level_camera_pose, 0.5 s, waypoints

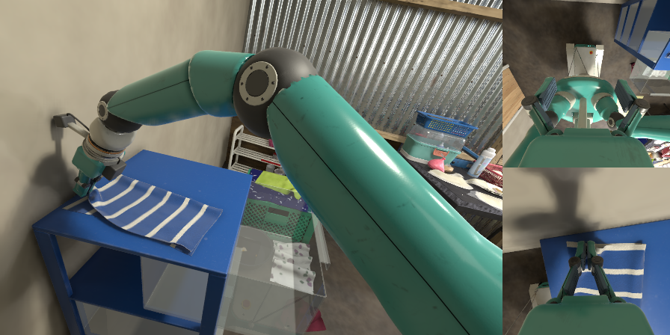R -312 341 415, -49 86 13, 25 0 97, 2. L -156 46 -103, 0 100 0, 13 0 99, 96. Camera 1257, 9 47 88, 98 -19 0
R422585354451586513525500597002 L461511224500600500513500599096

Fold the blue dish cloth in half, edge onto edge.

R429567361451586513525500597005
